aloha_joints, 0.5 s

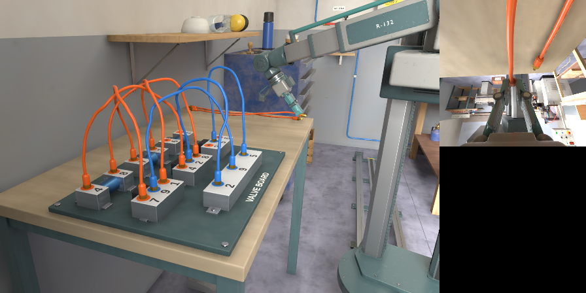R joints 91 72 78 78 -10 -109 -15, 8 -450 51, -15 60 -79, -97 -24 0, 12. Torso joints 698. Base. Camera 1192 42 355, -76 -55 -34, -59 81 0
[1.585, 1.260, 0.078, 0.078, -0.168, -1.906, -0.259, 0.13, 0.698, 0.000, 0.000, 0.000]

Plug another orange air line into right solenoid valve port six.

[1.422, 1.353, 0.038, 0.038, -0.097, -1.649, -0.317, 0.00, 0.698, 0.000, 0.000, 0.000]
